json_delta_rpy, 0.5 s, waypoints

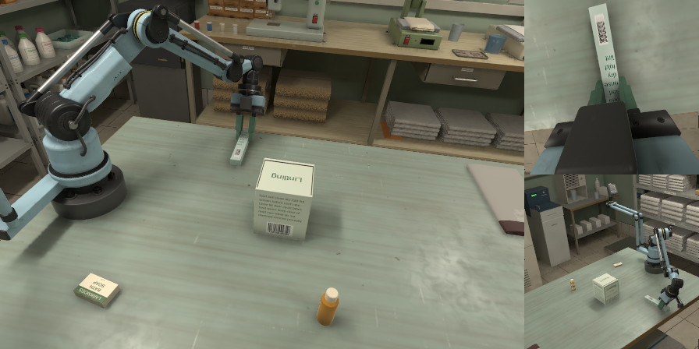R 299 329 879, 1 -46 -89, -100 0 -1, 27. Camera 469 -513 1386, -10 79 -60, 99 17 5

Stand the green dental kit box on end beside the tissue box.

{"arm": {"position": {"x": 7.1, "y": -80.4, "z": 105.1}, "rotation": {"roll": 29.2, "pitch": -9.0, "yaw": -15.4}, "grip": 0.22}}
